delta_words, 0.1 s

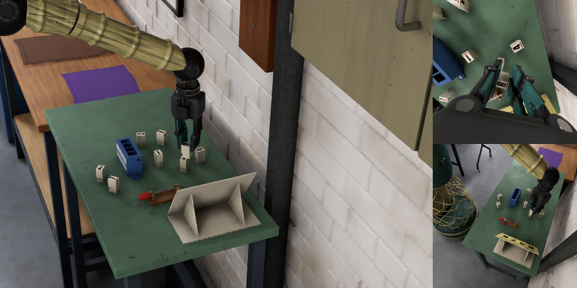R -56 1067 1660, 1 100 -1, 94 -1 -33, 23. Camera 1166, 1 54 84, 100 -2 0

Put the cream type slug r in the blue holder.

R left 23 up 8 away 5 cw 21 close 22
